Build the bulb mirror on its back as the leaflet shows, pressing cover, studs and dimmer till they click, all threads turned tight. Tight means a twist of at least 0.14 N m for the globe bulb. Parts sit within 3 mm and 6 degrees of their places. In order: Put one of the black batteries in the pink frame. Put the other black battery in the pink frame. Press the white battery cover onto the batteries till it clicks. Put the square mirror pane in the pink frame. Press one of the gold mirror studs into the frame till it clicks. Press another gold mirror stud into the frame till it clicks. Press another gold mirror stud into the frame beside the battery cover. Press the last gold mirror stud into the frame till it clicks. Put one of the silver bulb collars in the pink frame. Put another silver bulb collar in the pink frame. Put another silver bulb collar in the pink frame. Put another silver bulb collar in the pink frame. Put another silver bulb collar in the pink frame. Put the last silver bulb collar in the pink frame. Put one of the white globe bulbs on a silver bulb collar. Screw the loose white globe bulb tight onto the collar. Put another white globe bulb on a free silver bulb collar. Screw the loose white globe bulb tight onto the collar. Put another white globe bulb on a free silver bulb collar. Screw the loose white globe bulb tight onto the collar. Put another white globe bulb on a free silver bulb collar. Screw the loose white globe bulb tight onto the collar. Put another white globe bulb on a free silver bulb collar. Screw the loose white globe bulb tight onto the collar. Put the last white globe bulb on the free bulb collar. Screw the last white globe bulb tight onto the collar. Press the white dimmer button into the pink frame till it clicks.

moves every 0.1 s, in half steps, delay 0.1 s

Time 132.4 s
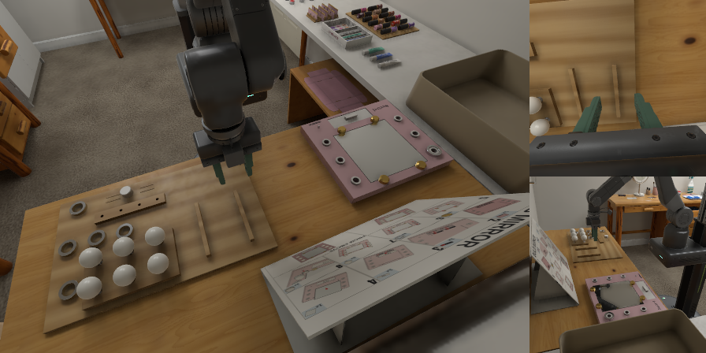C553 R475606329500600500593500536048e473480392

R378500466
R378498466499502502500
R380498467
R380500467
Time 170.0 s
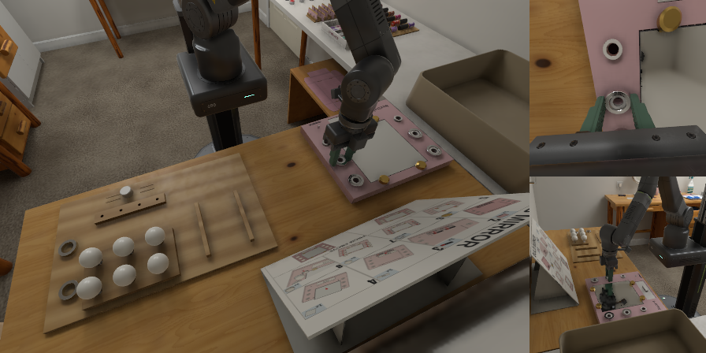C553 R543630358500600500593500538036e515494402

hold
hold
hold
R499494502
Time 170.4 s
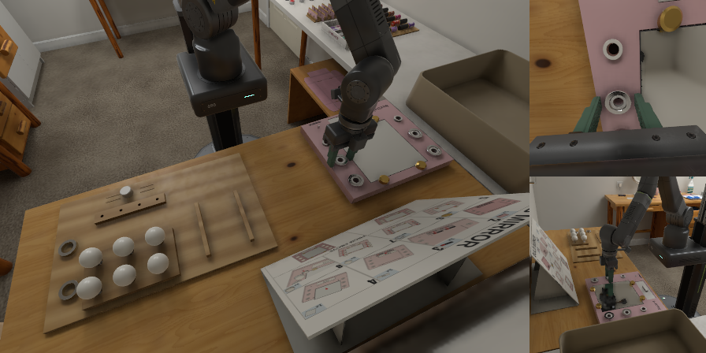C553 R543630358500600500593500538048e515494402

R499480502
R498462499
R496438499
R491422497500498500500
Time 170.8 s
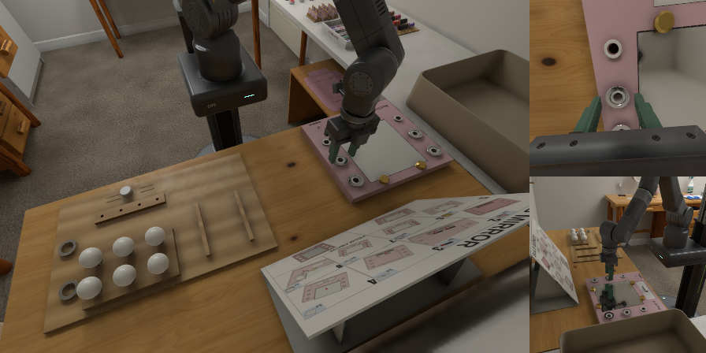C553 R543624358500600500593500538048e513492403

R467416484500492500500
R439424468500486500500
R412452455500480500500
R396482447500474500500
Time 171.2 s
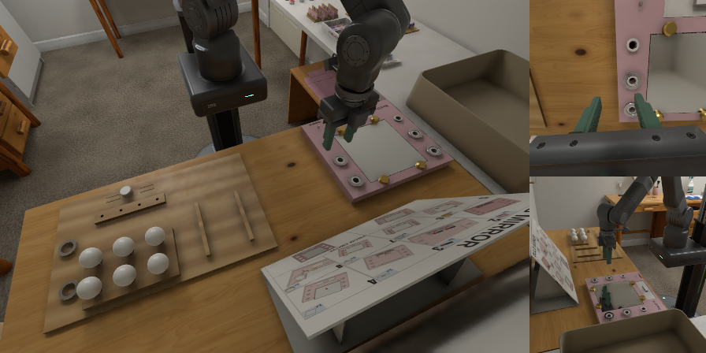C553 R534607353500600500589500545048e502482408

R391498443500474500500
R391500443500474500500
R391498443499474502500
R391498443499474502500
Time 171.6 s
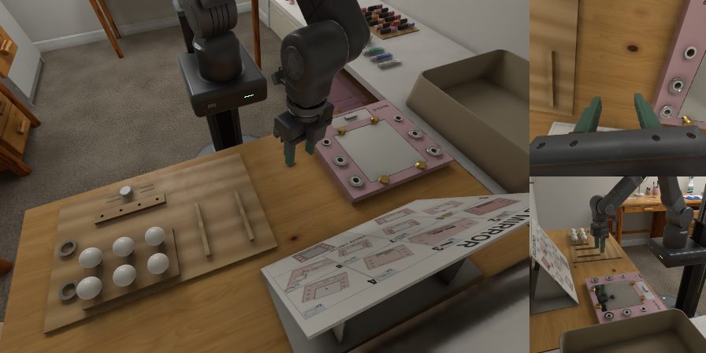C553 R510607341501600500579499562048e490480401

R391500443499472502500
R391500443499472502500
R391498443498474499500
R391500443498474499500
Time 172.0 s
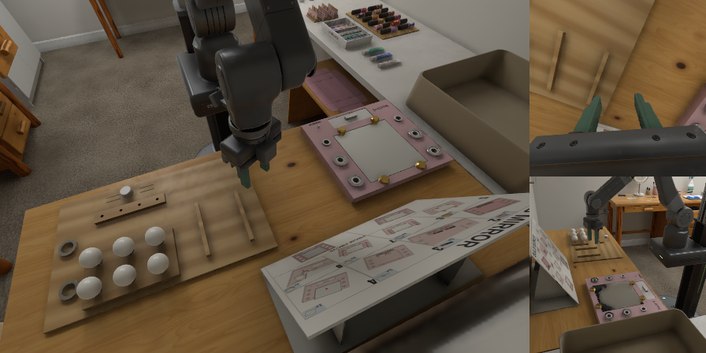C553 R486607328500600500564500577048e479481393

R391500443499474502500
R393498444499474502500
R393498444499472502500
R393498444499472502500
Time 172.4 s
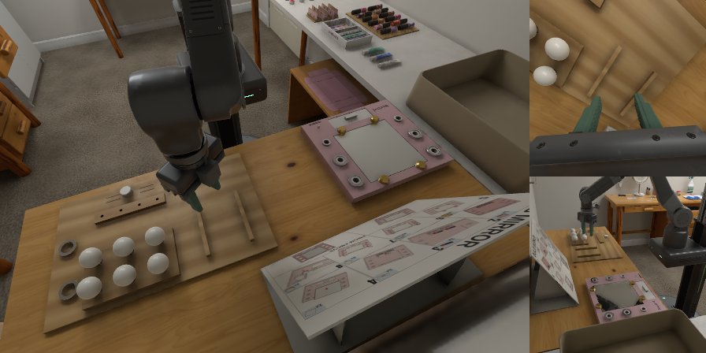C553 R462606315501600500547500588048e468485385

R393500442499474502500
R393500444498474499500
R393498444498474499500
R393498444499474502500
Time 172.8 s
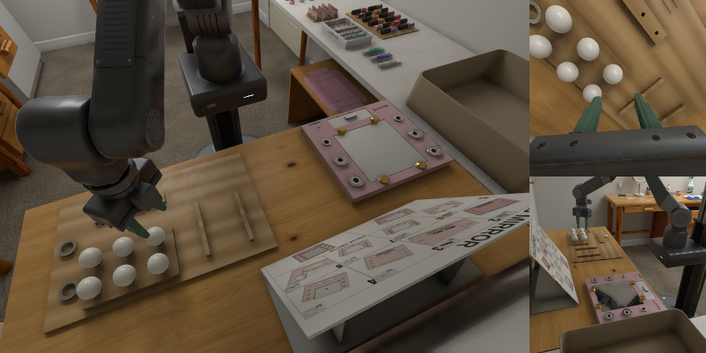C553 R437607302501600500528500596048e456491376

R393498444499474502500
R393498444499474502500
R393498444499474502500
R396504445498474499500
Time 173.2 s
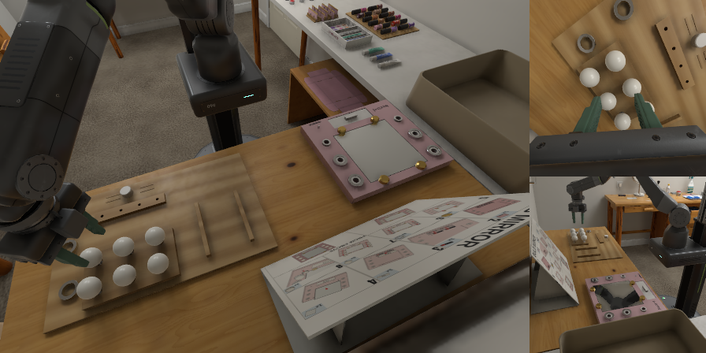C553 R413607289500600501508499600048e444502367

R409526451498476499500
R425552461499480502500
R455568476499488502500
R484570492
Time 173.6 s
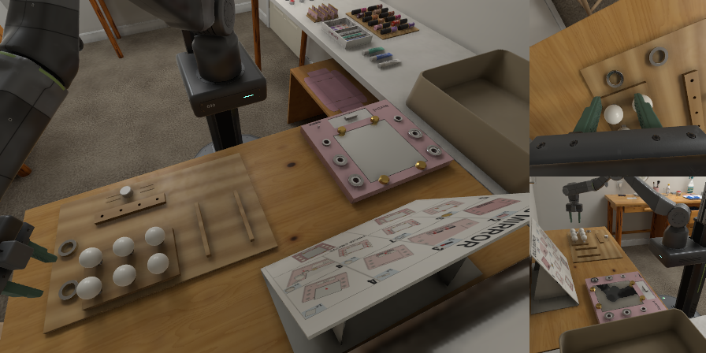C553 R394615279500600501492499600048e432518357

R499554502
R501534503
R501516503
hold
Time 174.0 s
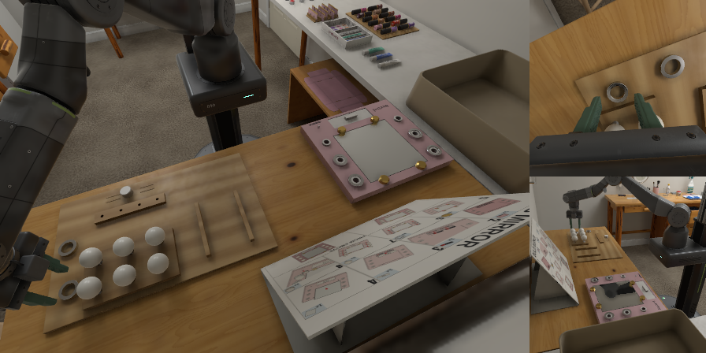C553 R393626279500600500491500600048e430526354

hold
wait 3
R503496503
R505496504
hold
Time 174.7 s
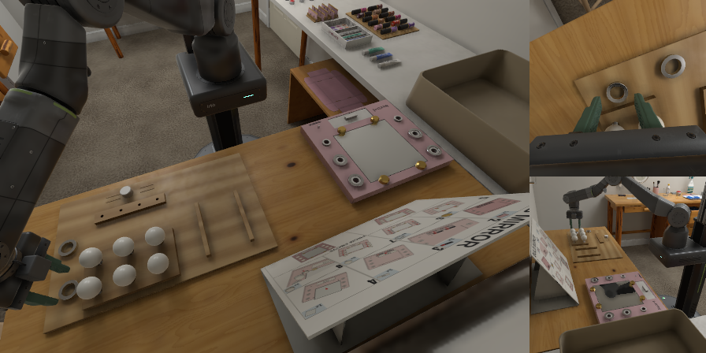C553 R393626279500600500491500600048e430526354

hold
hold
R500514500
R500530500
R499536502
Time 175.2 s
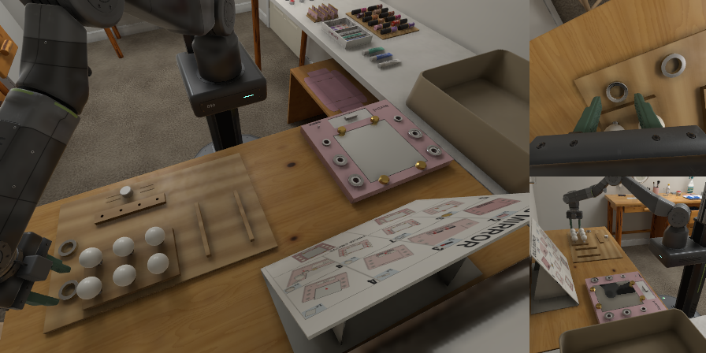C553 R393627279500600500491500600048e430527354

R499532502
R499520502
R499510502
hold
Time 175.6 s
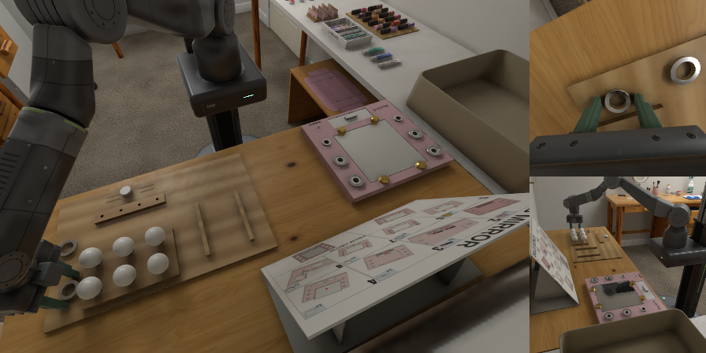C553 R393634279500600500491500600048e430531352

R502498501
R502496501500500500460
R501498503500500500460
R501498503498500499460
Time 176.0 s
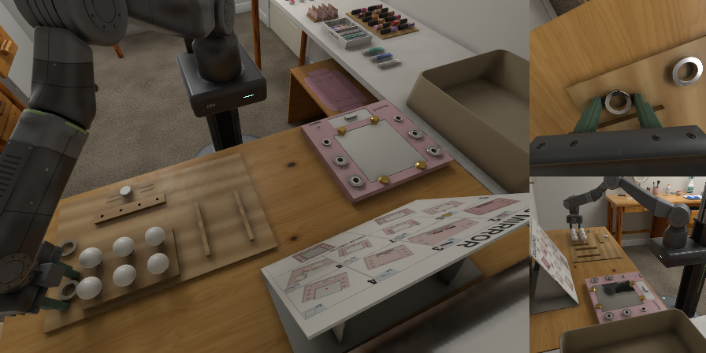C553 R393635279500600500491500600048e430532352

hold
R501496503500500500490
R501498503500500500490
R501498503500500500490
hold
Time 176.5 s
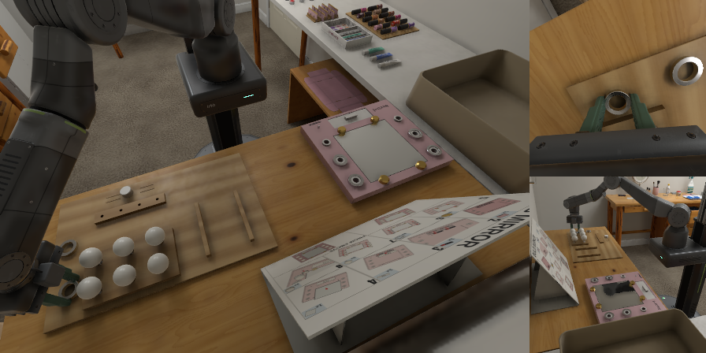C553 R393635279501600500491500600036e429531352

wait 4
R499480502
R499458502
R501432503
R506416506
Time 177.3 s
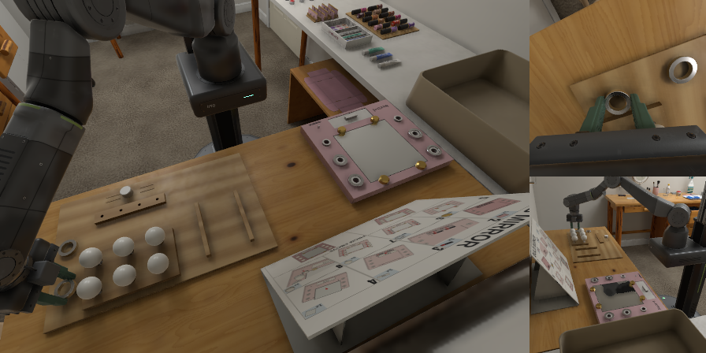C553 R393631279501600500491500600036e430529353

R524404517500504500500
R546406531501508498500
R578436548501514498500
R599474562501518496500
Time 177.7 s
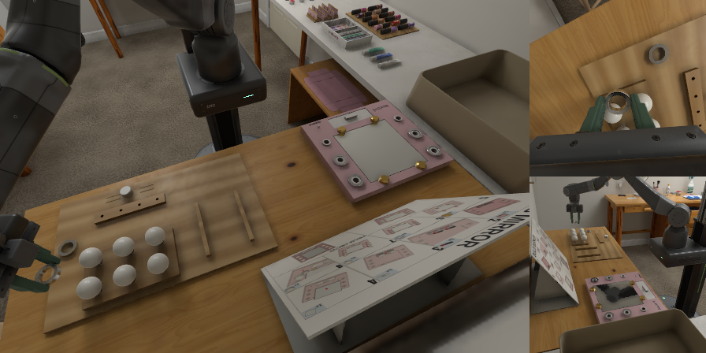C553 R398611282501600500494500600036e434515359

R608492567501518496500
R609496570499520496500
R609498570500520494500
R609498570500520494500
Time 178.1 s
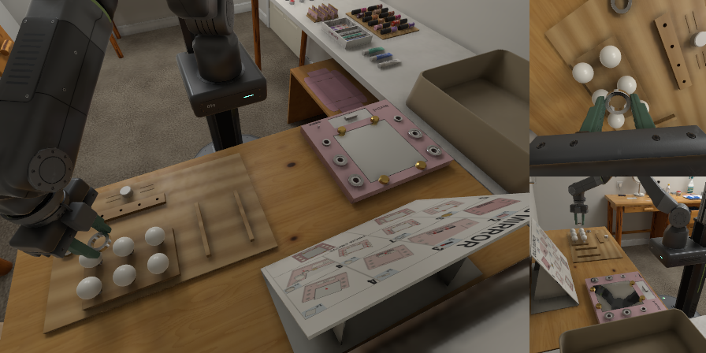C553 R421608296503600499509501600036e445498370

R610498568499520496500
R610498568499520496500
R609498570499518496500
R607498569499518496500
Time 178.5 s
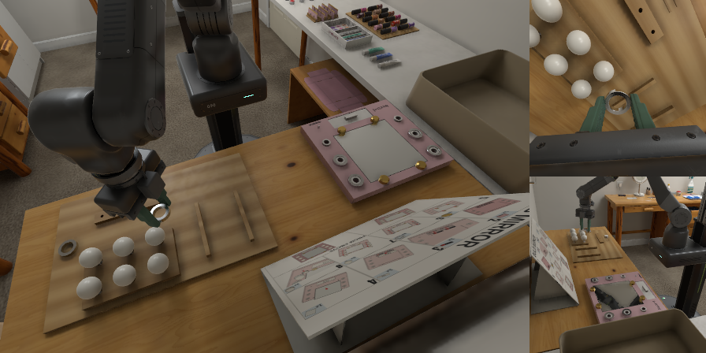C553 R446608310507600498524501597036e457488380

R608498567500520494500
R610498568500520494500
R610498568499520496500
R608498567498520495500
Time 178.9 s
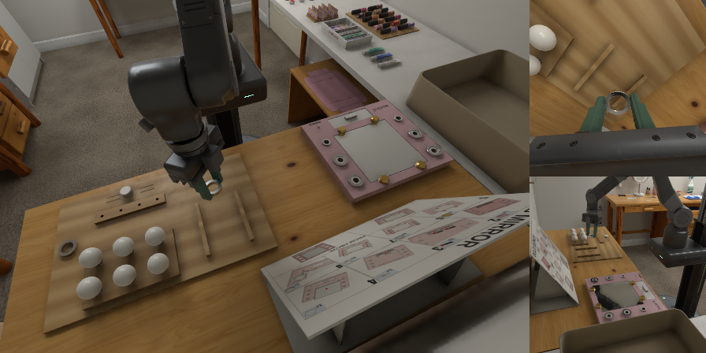C553 R470608325510599496538500592036e468481390

R608498567498520495500
R608498567498518495500
R608498567498518495500
R606498566498520495500
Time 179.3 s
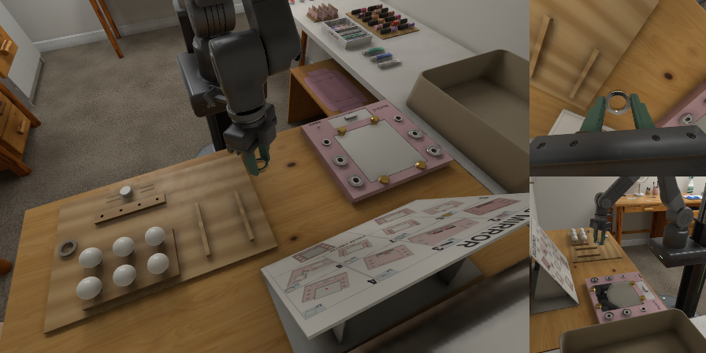C553 R494608339511599492552501585036e478477401

R606498566498520495500
R608500567499520496500
R608500567499520496500
R607498565498520495500
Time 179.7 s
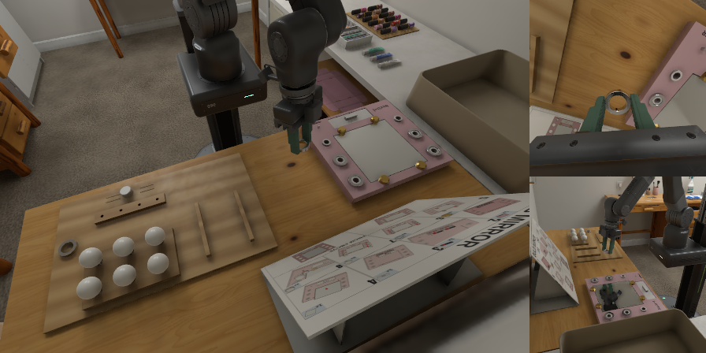C553 R518608354512599489564501576036e489475411

R607498565498520495500
R606498566498518495500
R609498565497518497500
R609498565497520497500
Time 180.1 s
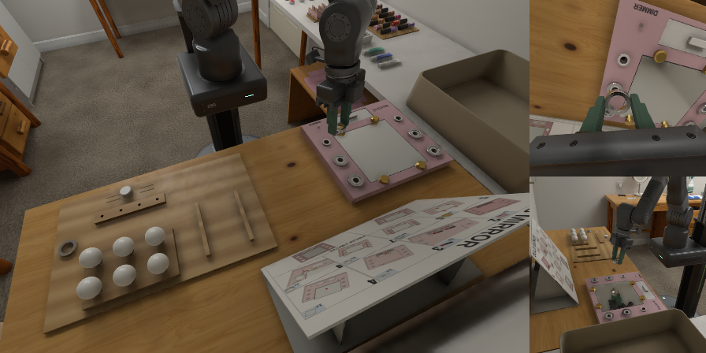C553 R542608368513598485575500566036e499476420

R607500565498520495500
R607500565498520495500
R607498565497520497500
R604498566497520497500
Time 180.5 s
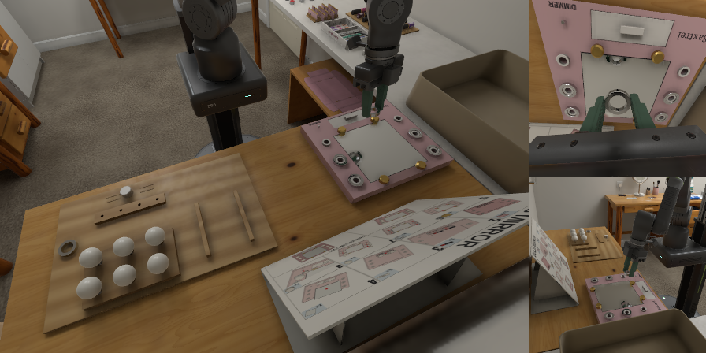C553 R566608382512597480584500554036e511480429

R600506564497520497500
R592518557497518497500
R566540542497512497500
R536558523499506497500
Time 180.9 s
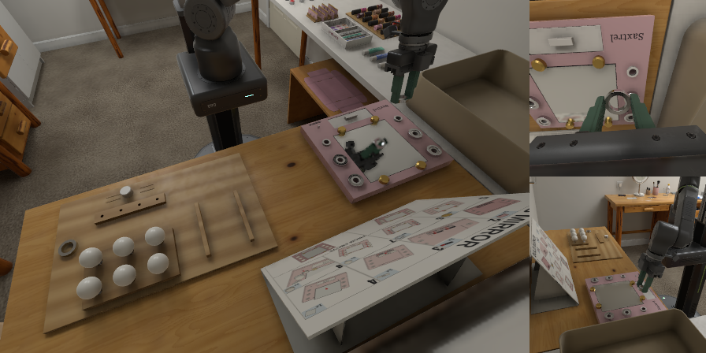C553 R589610396510596476591500540036e524488437

R514552509
R502536501
R496518499500500500500
hold
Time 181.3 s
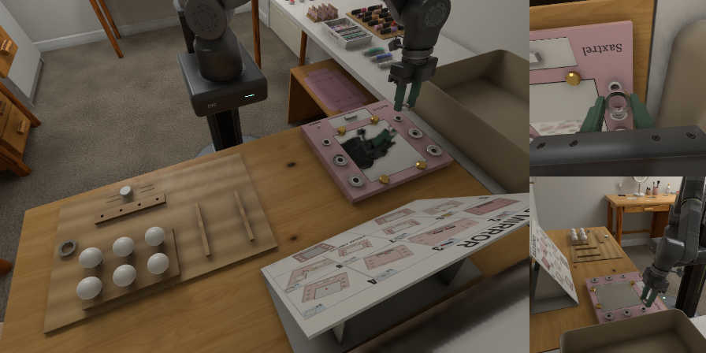C553 R595621399510596475593500538036e532495438

hold
hold
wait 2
R494498498
hold
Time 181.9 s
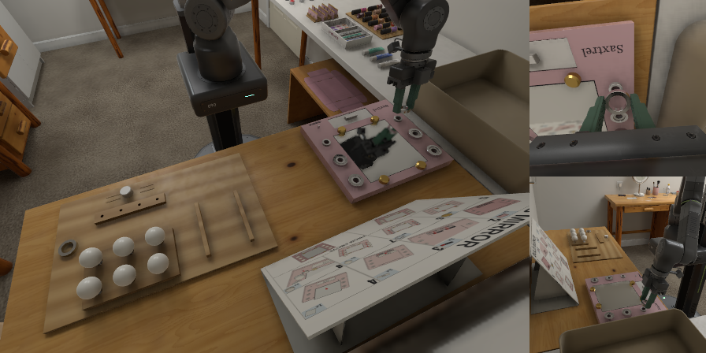C553 R594621399510596475593500538036e533496437

hold
R497498501
hold
R497500501
R497508501
R497518503
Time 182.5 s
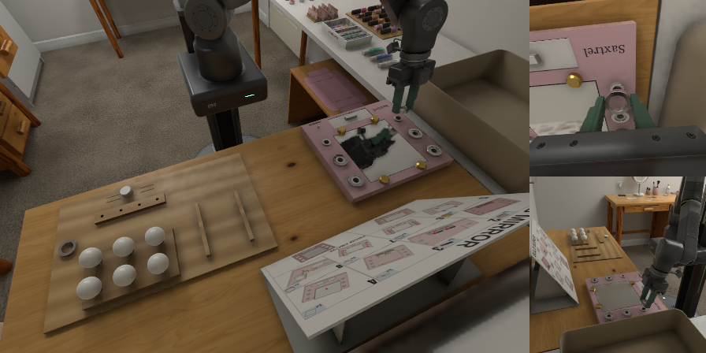C553 R594622399510596475593500538036e532496437

R497522503
R497520501
R498514499
R499510497
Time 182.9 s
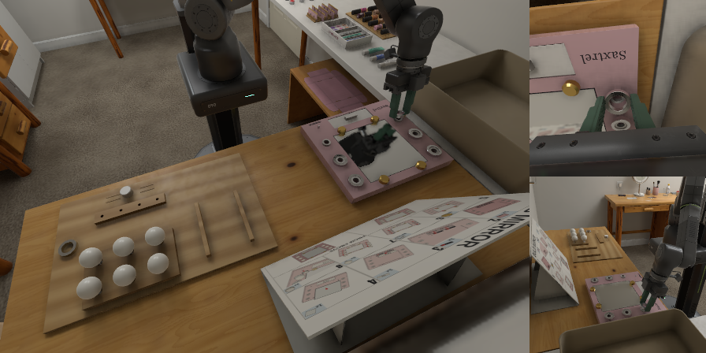C553 R594627399510596475593500538036e535498437

R499506496
R499504496
R499504497504500501500
R499504497509500503500
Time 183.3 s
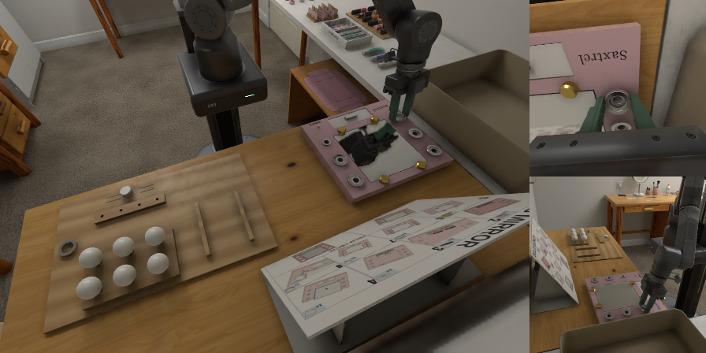C553 R594628399510596475593500538036e536499436

R499504497520500509500
R498504499528500512500
R498502499528500512500
R497502501522500510500
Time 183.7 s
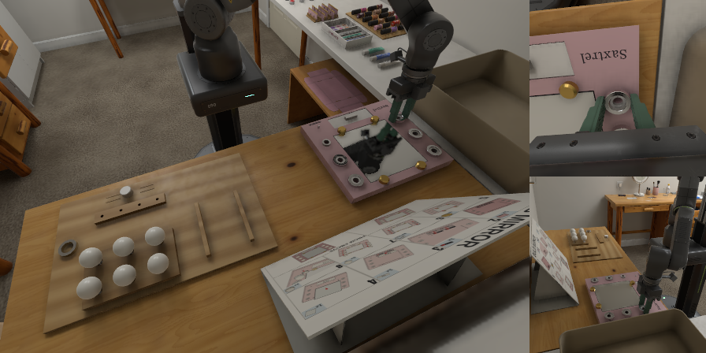C553 R594629398504600492593500538036e537501432

R497500501513500506500
hold
hold
R498498499501500498511
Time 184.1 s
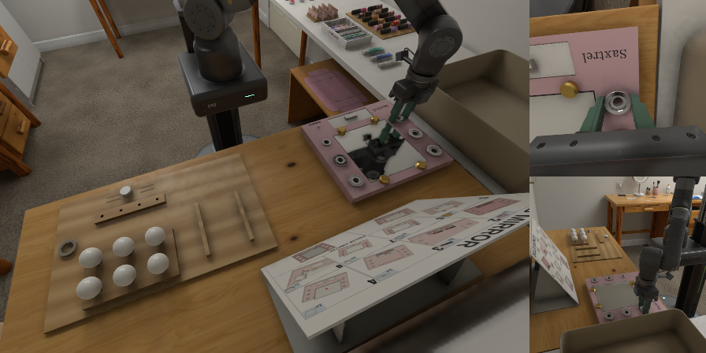C553 R594630399500600500593501538036e538503429

hold
R497498501500500500500
hold
hold
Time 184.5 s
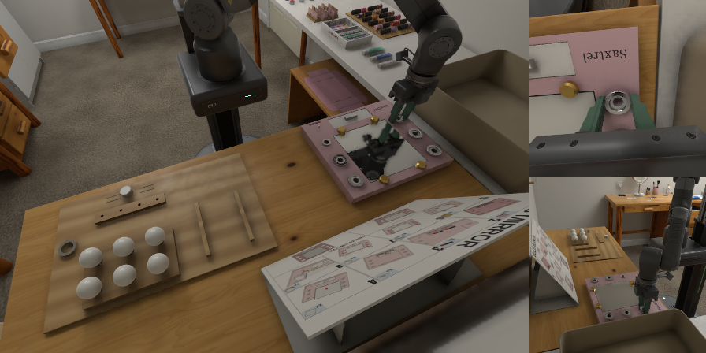C553 R594630399500600500593500538045e538503429

hold
R498496499
R498482499
R492464497
R467460486
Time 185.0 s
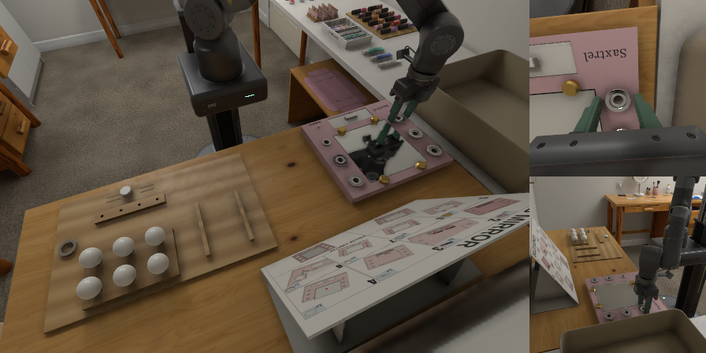C553 R594627398500600500593500538047e537503429

R436466471
R409474458
R392482452
R385488447
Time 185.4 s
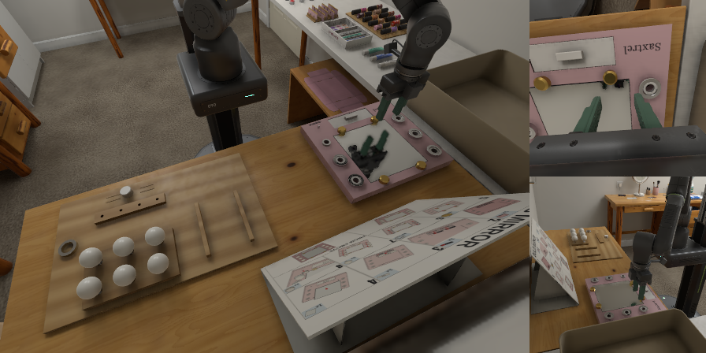C553 R578621391500600500593500538047e528494426

R383490447
R383492447499502502500
R383496447
R383498447
